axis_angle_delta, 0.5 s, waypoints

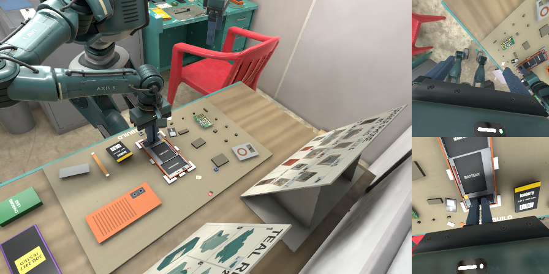R 315 -344 41, 0 1 -100, -56 -83 -1, 6. L 414 -48 273, 0 0 -100, 0 -100 0, 110. Base. Camera 543 -834 614, -9 69 -72, 96 25 12

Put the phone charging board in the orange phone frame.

right position: 0.0 0.1 -0.4; rotation: -0.13 -0.10 -0.99 0.4; gripper: 0.0
base: 0.0 0.0 0.0
